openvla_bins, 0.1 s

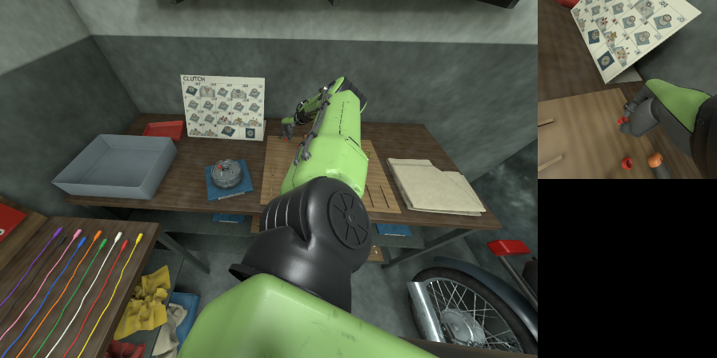R 91 -211 903, 0 61 79, -55 -66 51, 4, tips 15 33 125, 15 60 126, 6 44 67, -10 41 59. Base. Head -66 52. Camera 648, 0 -61 -79

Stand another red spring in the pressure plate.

118 132 125 129 119 117 0 128 128 128 128 128 128 128 128 128 128 128 128 128 128 128 128 128
